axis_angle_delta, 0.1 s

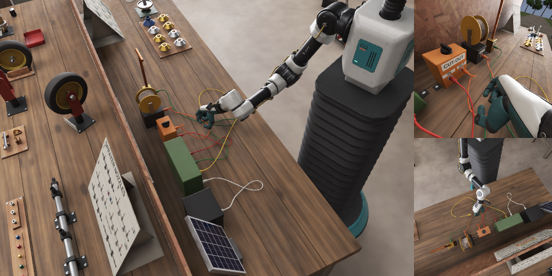R 448 -477 63, 41 1 -91, -10 -99 -6, 11, tips 18 29 106, 18 65 108, 7 44 74, -10 40 66, -21 39 60. Base. Camera 1162 349 1313, -42 -47 -78, -70 71 -5

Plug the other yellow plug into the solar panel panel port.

position: -2.4 -2.7 -0.1; rotation: -0.04 -0.01 1.00 14.6; thumb: -0.1 0.0 -0.1; index: 0.0 0.0 0.0; middle: 0.0 0.0 -0.1; ring: 0.0 0.0 0.0; little: 0.0 0.0 0.0
base: 0.0 0.0 0.0
